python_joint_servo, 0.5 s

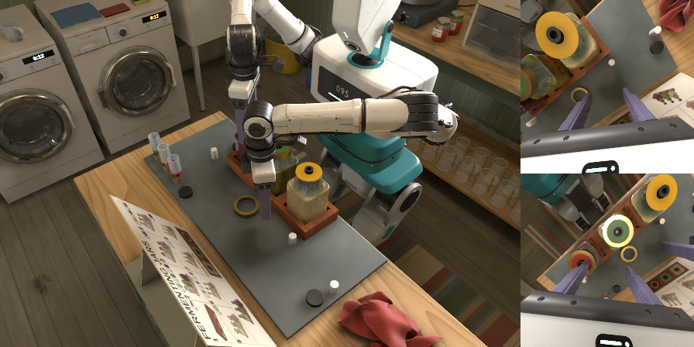R joints 144 17 -120 88 -39 87 104, 421 -78 1115, 0 1 -100, 76 65 0, 88. L joints 130 15 -125 74 -47 84 14, 515 112 1048, 0 1 -100, 50 87 1, 73. Torso joints 314. Base. Camera 887 641 1824, -40 -57 -72, -80 60 -3
right.servo_j([2.505, 0.303, -2.090, 1.530, -0.687, 1.511, 1.818])
right.gripper.move(0.088)
left.servo_j([2.275, 0.266, -2.179, 1.289, -0.818, 1.469, 0.241])
left.gripper.move(0.073)
torso.move(0.314)
base.move(0.000, 0.000, 0.000)

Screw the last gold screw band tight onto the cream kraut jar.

right.servo_j([2.321, 0.536, -2.103, 1.380, -0.942, 1.610, 0.873])
right.gripper.move(0.059)
left.servo_j([2.152, 0.050, -2.193, 1.309, -0.820, 1.262, 0.421])
left.gripper.move(0.099)
